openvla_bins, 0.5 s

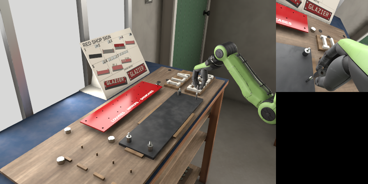R 287 -29 1131, -1 89 45, -46 -41 79, 10, tips 15 34 124, 24 60 125, 6 58 125, -10 42 56. Base. Camera 579, 1 -89 -45

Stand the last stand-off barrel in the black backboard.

127 128 128 128 126 128 0 128 128 128 128 128 128 128 128 128 128 128 128 128 128 126
